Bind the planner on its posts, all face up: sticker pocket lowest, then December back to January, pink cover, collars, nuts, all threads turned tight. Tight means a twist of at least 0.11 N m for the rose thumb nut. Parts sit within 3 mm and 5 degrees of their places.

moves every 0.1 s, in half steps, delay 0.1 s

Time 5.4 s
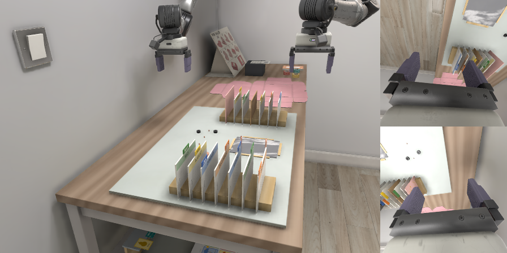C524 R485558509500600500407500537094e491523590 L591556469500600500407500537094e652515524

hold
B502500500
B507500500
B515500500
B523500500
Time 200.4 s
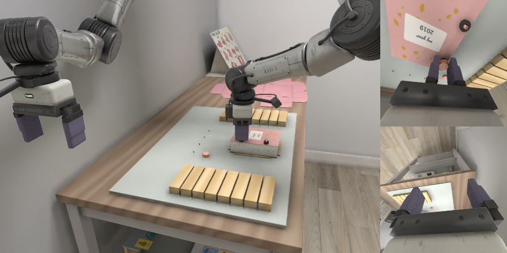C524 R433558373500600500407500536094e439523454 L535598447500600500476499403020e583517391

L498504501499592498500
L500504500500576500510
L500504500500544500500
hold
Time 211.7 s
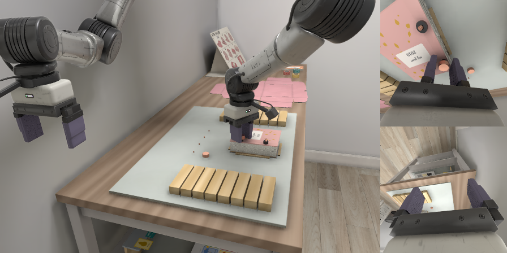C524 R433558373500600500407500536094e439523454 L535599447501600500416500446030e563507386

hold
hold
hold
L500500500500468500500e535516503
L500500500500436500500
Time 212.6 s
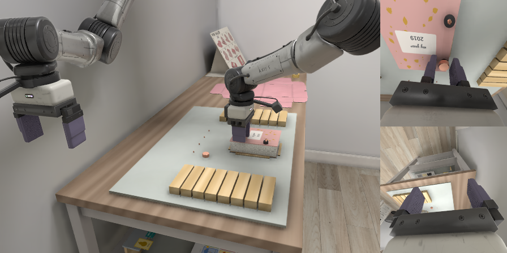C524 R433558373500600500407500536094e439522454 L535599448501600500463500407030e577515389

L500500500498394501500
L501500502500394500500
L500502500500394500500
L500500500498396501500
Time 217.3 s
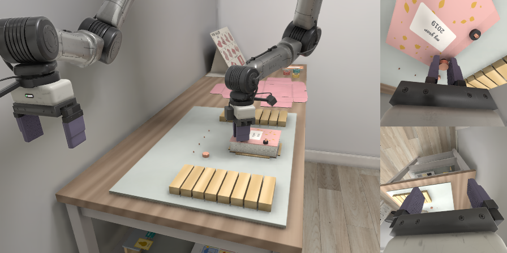C524 R433558374500600500407500536094e439522454 L535599447500600500513500401020e594535501

L502502499500604500500
L502502499500604500500e555520413
L502502499499602498500
L502502499499604498500
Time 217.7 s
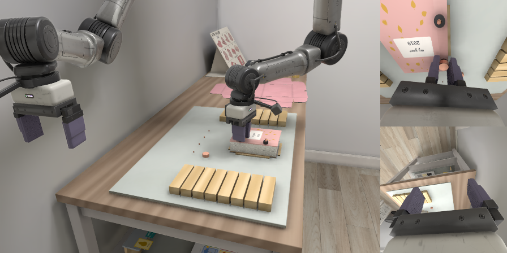C524 R433558374500600500407500536094e439523454 L535599447500600500439500421020e607540484

L502502499500604500500e533508408
L502502499500604500500
L502502499500604500500
L502502499501604497500
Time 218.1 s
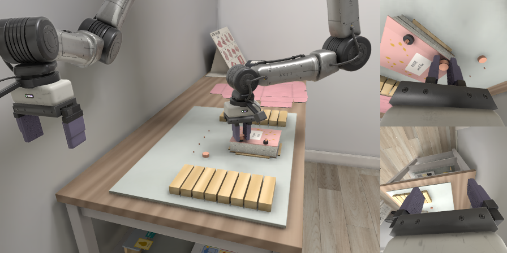C524 R433558373500600500407500536094e439523454 L535599447500600499400500496020e614542465

L502502499501604497500e507494410
L502502499500604500500
L502502499500604500500
L502502499499604498500
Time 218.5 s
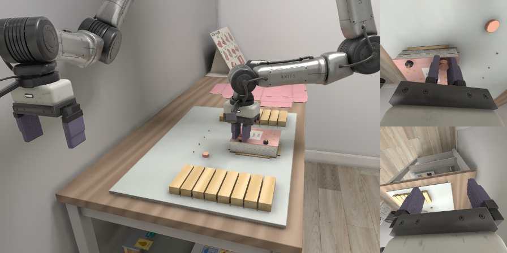C524 R433558373500600500407500536094e439523454 L535599447500600500426500567020e616540447

L502502499499604498500e486486422
L502502499499604498500
L502502499499604498500
L500502500500604500500
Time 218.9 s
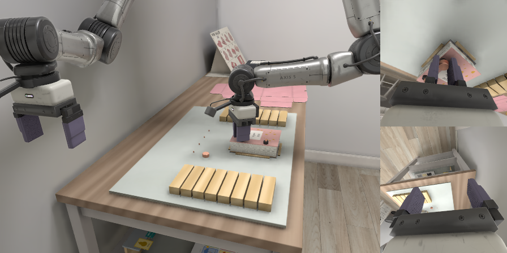C524 R433558373500600500407500536094e439523454 L535599447500600499495501600021e614538430

L499502498500604500500
L500500500499604498500e467476432
L500500500499604498500
L498500501502604499500
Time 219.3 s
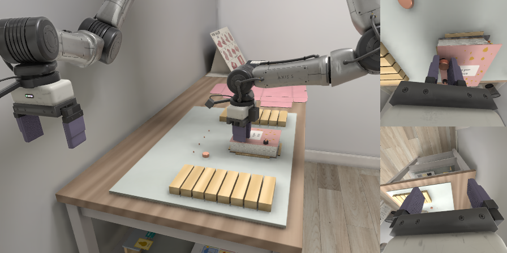C524 R433558373500600500407500536094e439523454 L535599447500600499567500575021e608533416

L499500503502604499500
L499500503500602500500
L501500502500600500500
L500500500502590499500e452468452
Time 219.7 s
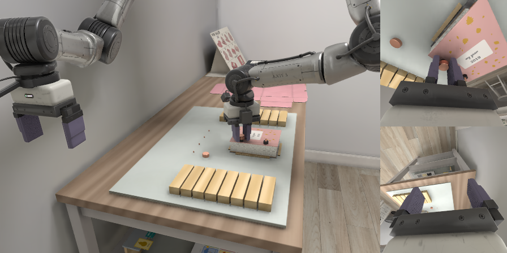C524 R433558373500600500407500536094e439523454 L535599447500600499600500506020e599527404

L502500499502574499500
L502500499500544500500
hold
hold
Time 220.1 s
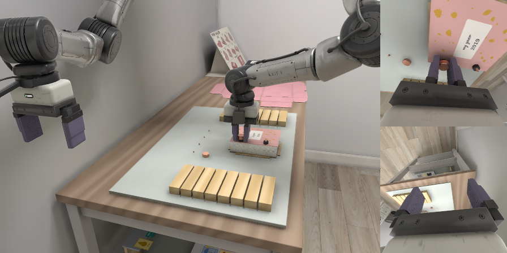C524 R433558373500600500407500536094e439522454 L535600447500600499593500462020e591522396

hold
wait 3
L501500502500530500500
L501500502500564500500
L502500499501588497500e462478476
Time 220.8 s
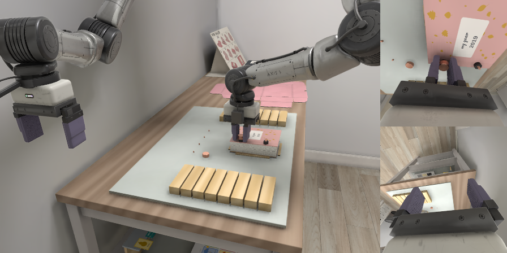C524 R433558374500600500407500536094e439522454 L535600447500600499585500448021e589521395

L502502499501602497500e479488488
L502502499500608500500e496498497
L502502499500606500500e503502501
L502502499499596498500e498502501
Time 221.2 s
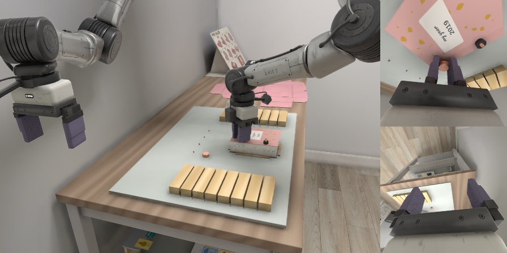C524 R433558373500600500407500536094e439523454 L535600447500600500536500407021e584518392

L499500498500578500500
L497500499500546500500
hold
L500500500500504500500
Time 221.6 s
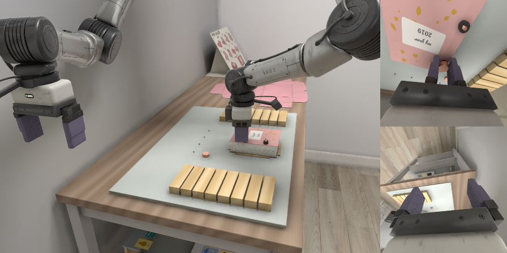C524 R433558373500600500407500536094e439523454 L535600447500600500480500402021e581517391

hold
hold
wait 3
L500500500500526500500e487494495
L498500501500554500500
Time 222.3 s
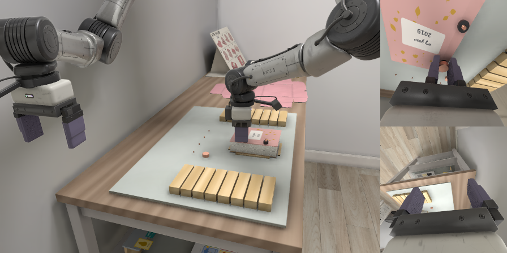C524 R433558373500600500407500536094e439523454 L535600447500600500479500402020e581516391

L498500501500572500500
L500502500500580500500
L502502499500576500500
L502500499500564500500
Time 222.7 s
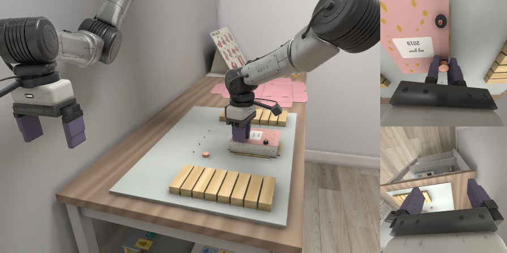C524 R433558373500600500407500536094e439523454 L535600447500600500435500424021e571511387

L500500500500538500500
hold
hold
hold
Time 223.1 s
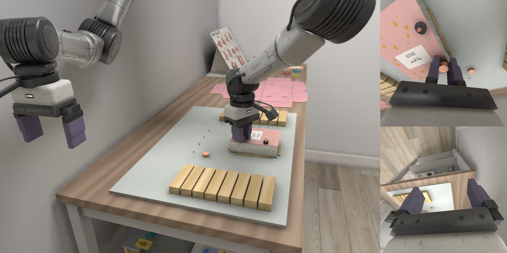C524 R433558373500600500407500536094e439523454 L535600447500600500415500447020e563507386

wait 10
L501500502500500500510
hold
hold
hold
L500500500500496500500
L499500498500470500500e531516505
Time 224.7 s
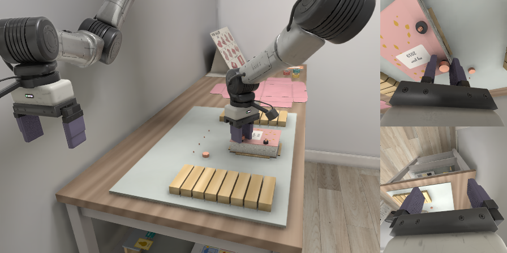C524 R433558374500600500407500536094e439523454 L535600447500600500415500447030e563507386

L500500500500438500500
L502500499500414500500
L500500500498400501500
L500500500498396501500
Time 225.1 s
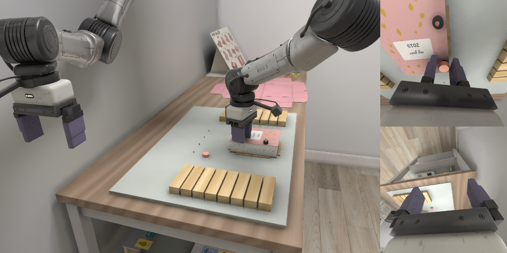C524 R433558373500600500407500536094e439522454 L535600447500600500437500423030e573512388

L500500500500394500500
L499498498500394500500
L500498500498394501500
L501500502498394501500
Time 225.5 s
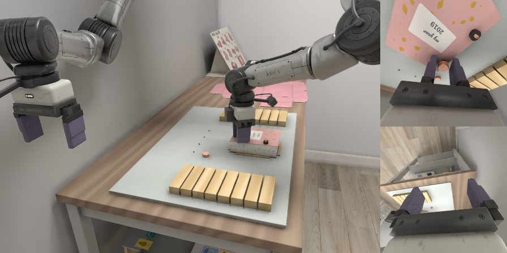C524 R433558373500600500407500536094e439522454 L535600447501600500511500401030e589521395

L501500502500396500500
L500500500498394501500
L497500499498394501500
L498500501499394503500
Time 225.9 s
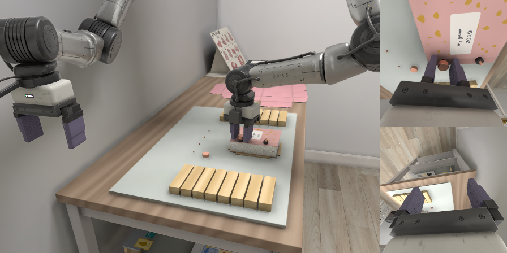C524 R433558373500600500407500536094e439522454 L535599447501600500585499448030e601529406

L500500500498394501500
L503498501500394500500
L498498501500396500500
L500500500498396501500
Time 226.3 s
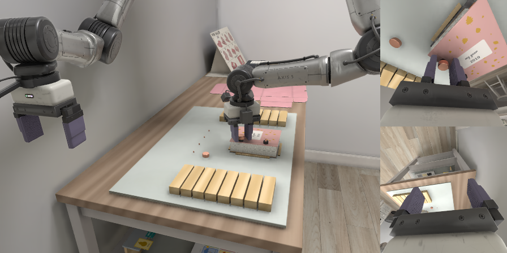C524 R433558373500600500407500536094e439522454 L535599447500600500597500526030e610534420

L498500501498396501493
L501498502500408500500
L500498500498426501500
L499500498498456501500
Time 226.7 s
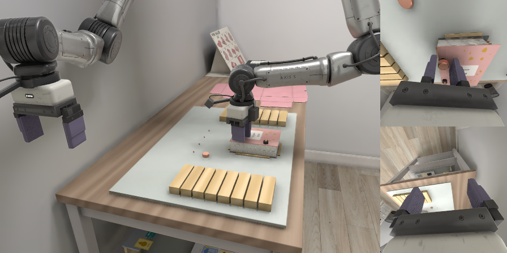C524 R433558374500600500407500536094e439522454 L535599447501600500552500585030e614538434

L500500500500484500493
L499500498
L501500502500502500493
hold
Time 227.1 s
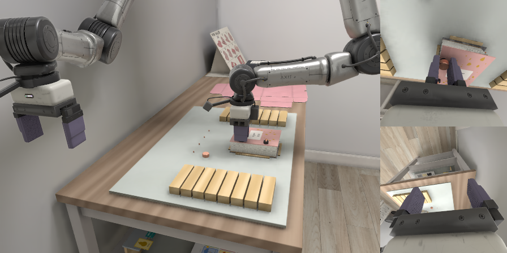C524 R433558373500600500407500536094e439522454 L535599447500600500534500594020e615539438

L500500500
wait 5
L500500500500532500500
L500502500500566500500
L500502500500590500504
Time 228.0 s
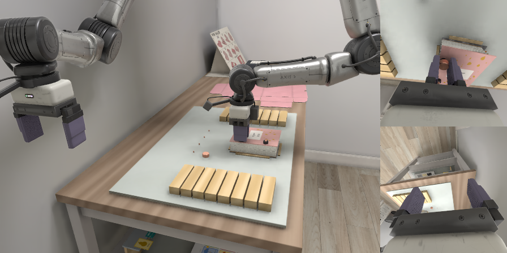C524 R433558374500600500407500536094e439522454 L535599447500600500543500590020e615539436

L500502500500604500500
L501502502500608500504
L501504502500606500500
L501502502502596499500
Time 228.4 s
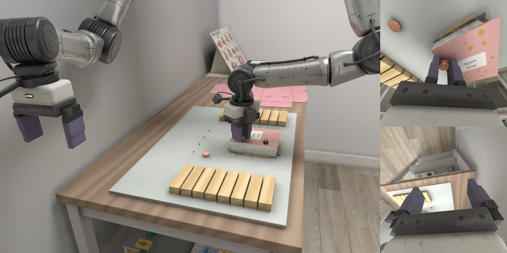C524 R433558373500600500407500536094e439522454 L535599447500600499592500538021e611535422

L501502502500578500500
L501502502500544500500
hold
L503500501500504500500
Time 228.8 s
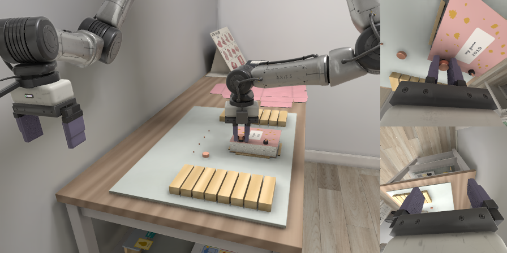C524 R433558373500600500407500536094e439522454 L535600447500600499599500483021e606532413

hold
hold
hold
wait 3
L500502500502530499490
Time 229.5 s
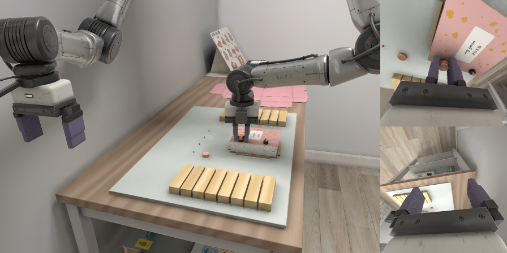C524 R433558373500600500407500536094e439522454 L535600447500600499598500481020e606532412

L500502500502564499500
L500502500500588500500
L500502500500602500500
L500502500500610500500
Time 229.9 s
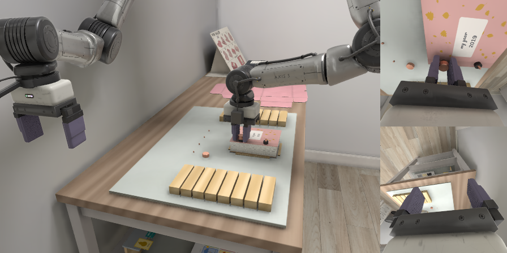C524 R433558373500600500407500536094e439522454 L535600447500600500583500444021e601528406

L500502500500606500500
L500502500499586498500
L500502500499562498500
L500500500502534499500
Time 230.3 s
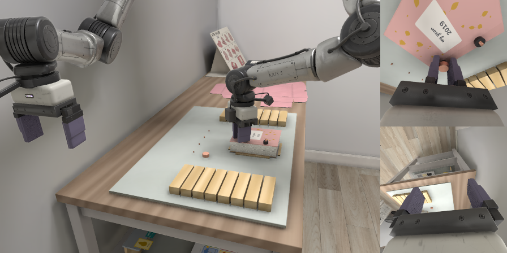C524 R433558373500600500407500536094e439522454 L535600447500600499522499403021e590522396

hold
L500500500
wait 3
L500500500500500500510
hold
hold
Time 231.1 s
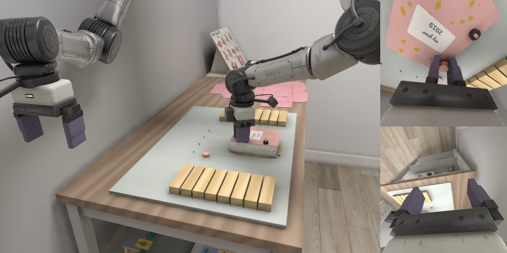C524 R433558373500600500407500536094e439522454 L535600447500600500508500400020e587520394

hold
hold
hold
L500500500500496500500
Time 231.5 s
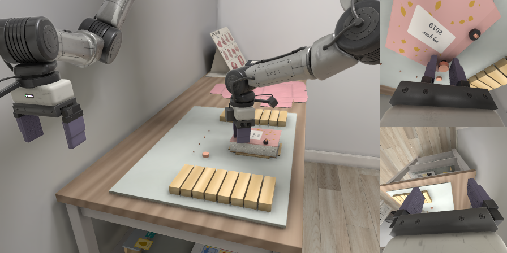C524 R433558373500600500407500536094e439522454 L535600447500600500508500400030e587520394

L500500500500470500500
L500500500500440500500
L501500502500416500500
L501498502498402501500
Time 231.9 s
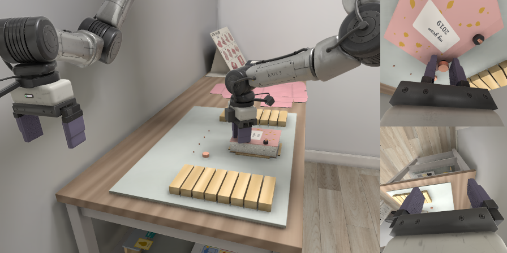C524 R433558373500600500407500536094e439522454 L535600447500600500530500405030e591522396

L500498500498396501500
L500498500500396500500
L500498500500396500500
L500498500498396501500
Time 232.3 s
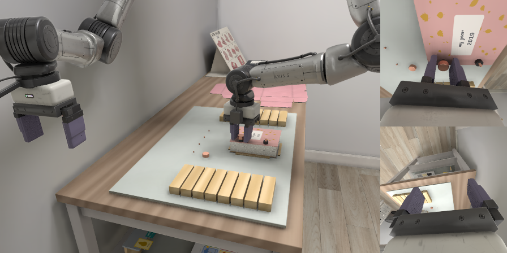C524 R433558373500600500407500536094e439522454 L535599447500600500588500453030e602529407

L500500500498396501500
L500500500500398500500
L498498501500398500500
L500498500498396501500
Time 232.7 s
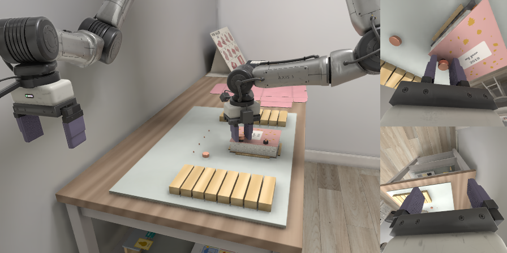C524 R433558373500600500407500536094e439522454 L535599447500600500596500529030e610535420

L501498502498396501500
L501498502500396500500
L498498501500396500500
L498498501498398501500
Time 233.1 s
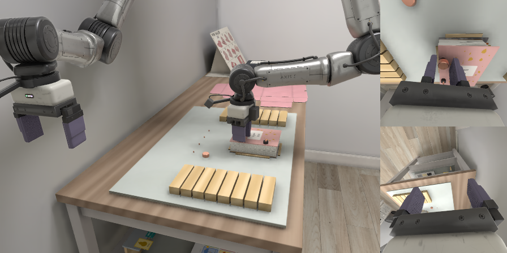C524 R433558373500600500407500536094e439522454 L535599447500600500546500589030e615539436

L500498500498396501500
L500498500498396501500
L500500500500396500500
L498498501500398500500
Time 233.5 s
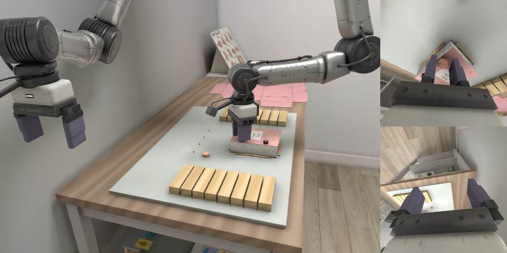C524 R433558373500600500407500536094e439522454 L535598447500600500469500595030e616541453

L500498500498396501500
L500498500498396501500
L500498500500398500500
L498498501500398500500
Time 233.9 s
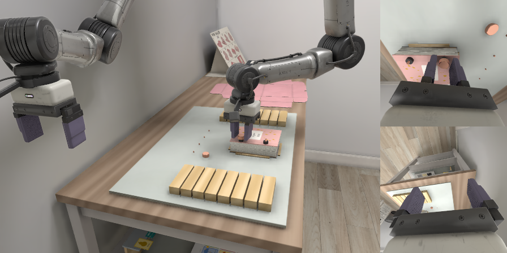C524 R433558374500600500407500536094e439522454 L535598447500600500411500545030e612541473

L498498501498410501500e464490571
L500496500497426499505
L497478499499452498500
L489460501500472500500
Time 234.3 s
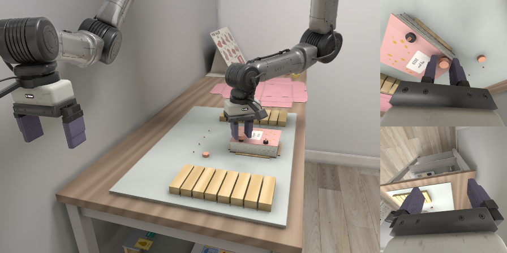C524 R433558374500600500407500536094e439523454 L535597447500600500402500478030e604539489

L471456496500474500500
L454466493500468500500
L431496491498464501500
L422528491498462501500e418502496
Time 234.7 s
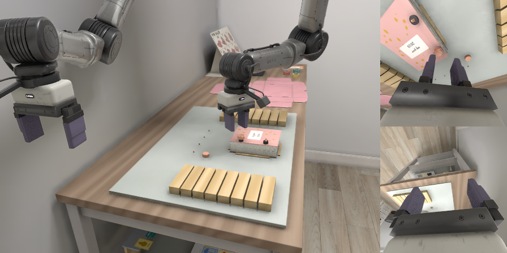C524 R433558373500600500407500536094e439523454 L529589447500600500410500456035e595538495

L420550492500462500500e436512465
L427562491500462500500e455520440
L445560492500466500500e468516444
L464548495501472502500e479510461
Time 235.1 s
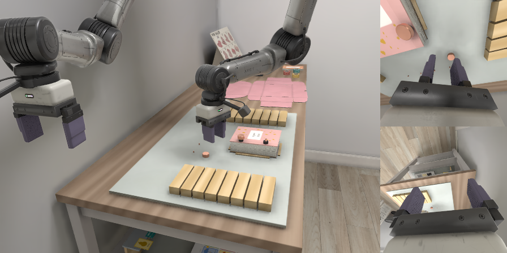C524 R433558373500600500407500536094e439523454 L512599445501600500427500431035e580540489

L481532498501480502500e492506475
L493516499500488500500e502506481
L499508498498494501500e508504485
Le510504488
